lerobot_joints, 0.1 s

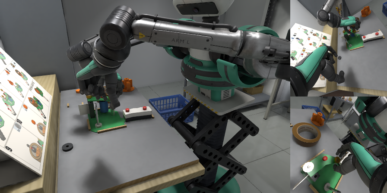R joints 109 11 -102 67 125 -115 -140, 467 -51 113, 0 0 -100, -95 -32 0, 35, tips 14 22 124, 24 72 125, 6 72 125, -10 40 66, -21 39 60. L joints 128 59 -108 94 128 -66 -40, 526 199 212, 1 -1 -100, -35 94 -1, 37, tips 15 -11 113, 15 -83 114, 7 -44 74, -10 -40 66, -21 -39 60. Torso joints 211. Base. Camera 587 643 440, -33 -84 -43, -93 36 -1
{"right_j1.pos": 109.2, "right_j2.pos": 11.4, "right_j3.pos": -101.7, "right_j4.pos": 67.1, "right_j5.pos": 125.3, "right_j6.pos": -114.8, "right_j7.pos": -140.3, "right_grip.pos": 36, "right_thumb_x.pos": 14.4, "right_thumb_y.pos": 22.3, "right_thumb_z.pos": 123.9, "right_index_x.pos": 23.8, "right_index_y.pos": 71.9, "right_index_z.pos": 124.9, "right_middle_x.pos": 6.0, "right_middle_y.pos": 72.2, "right_middle_z.pos": 125.1, "right_ring_x.pos": -9.7, "right_ring_y.pos": 40.3, "right_ring_z.pos": 65.9, "right_little_x.pos": -21.0, "right_little_y.pos": 38.7, "right_little_z.pos": 59.8, "left_j1.pos": 128.1, "left_j2.pos": 59.2, "left_j3.pos": -107.5, "left_j4.pos": 93.7, "left_j5.pos": 127.8, "left_j6.pos": -66.3, "left_j7.pos": -39.9, "left_grip.pos": 39, "left_thumb_x.pos": 14.9, "left_thumb_y.pos": -11.0, "left_thumb_z.pos": 113.3, "left_index_x.pos": 14.8, "left_index_y.pos": -82.6, "left_index_z.pos": 114.0, "left_middle_x.pos": 6.5, "left_middle_y.pos": -43.8, "left_middle_z.pos": 74.4, "left_ring_x.pos": -9.7, "left_ring_y.pos": -40.2, "left_ring_z.pos": 65.7, "left_little_x.pos": -21.5, "left_little_y.pos": -39.1, "left_little_z.pos": 59.8, "t1.pos": 211.4, "forward.pos": 0.0, "left.pos": 0.0, "turn_left.pos": 0.0}

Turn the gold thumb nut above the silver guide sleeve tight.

{"right_j1.pos": 109.0, "right_j2.pos": 11.5, "right_j3.pos": -101.6, "right_j4.pos": 66.7, "right_j5.pos": 125.5, "right_j6.pos": -114.7, "right_j7.pos": -139.6, "right_grip.pos": 27, "right_thumb_x.pos": 15.4, "right_thumb_y.pos": 29.3, "right_thumb_z.pos": 123.9, "right_index_x.pos": 23.8, "right_index_y.pos": 65.4, "right_index_z.pos": 124.9, "right_middle_x.pos": 6.0, "right_middle_y.pos": 64.8, "right_middle_z.pos": 125.0, "right_ring_x.pos": -9.7, "right_ring_y.pos": 40.2, "right_ring_z.pos": 65.0, "right_little_x.pos": -20.7, "right_little_y.pos": 38.6, "right_little_z.pos": 59.8, "left_j1.pos": 128.0, "left_j2.pos": 59.1, "left_j3.pos": -107.5, "left_j4.pos": 93.7, "left_j5.pos": 127.8, "left_j6.pos": -66.3, "left_j7.pos": -39.9, "left_grip.pos": 39, "left_thumb_x.pos": 13.9, "left_thumb_y.pos": -11.0, "left_thumb_z.pos": 113.0, "left_index_x.pos": 14.9, "left_index_y.pos": -82.5, "left_index_z.pos": 114.0, "left_middle_x.pos": 6.5, "left_middle_y.pos": -43.8, "left_middle_z.pos": 74.5, "left_ring_x.pos": -9.7, "left_ring_y.pos": -40.0, "left_ring_z.pos": 65.3, "left_little_x.pos": -20.9, "left_little_y.pos": -38.8, "left_little_z.pos": 59.4, "t1.pos": 211.4, "forward.pos": -0.1, "left.pos": 0.1, "turn_left.pos": 0.0}
